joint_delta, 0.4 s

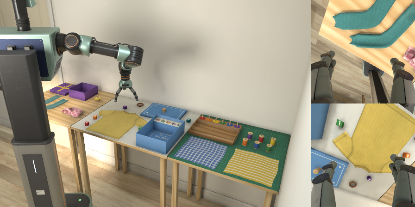R joints -32 79 109 69 -63 -69, 334 -481 977, 0 0 -100, 0 100 0, 126, tips 0 -73 146, 12 72 147, -12 72 147. L joints 24 0 77 0 -101 90, 544 236 946, 0 0 -100, 0 -100 0, 126, tips 0 75 145, 12 -74 147, -12 -74 147. Torso joints 882. Base. Camera -1449 -622 1819, 90 -3 -44, -3 -100 0

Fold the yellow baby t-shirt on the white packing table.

R630323499385327458468t500516500i500480500m500480500 L501500499500500500500 B500500500
